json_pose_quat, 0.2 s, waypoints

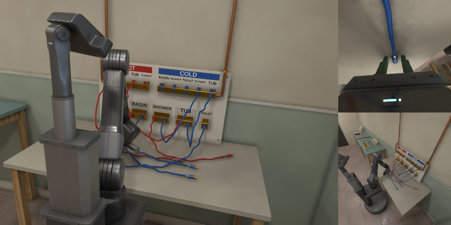R 351 141 819, -15 48 -86, -95 -31 0, 36. Base. Camera -701 -380 1531, 92 19 -34, 23 -97 6
{"arm": {"position": [0.351, 0.141, 0.819], "rotation": [0.154, -0.781, 0.568, 0.209], "gripper": 0.036}, "base": [0.000, 0.000, 0.000]}

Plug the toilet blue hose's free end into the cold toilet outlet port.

{"arm": {"position": [0.351, 0.141, 0.818], "rotation": [0.150, -0.782, 0.567, 0.209], "gripper": 0.004}}
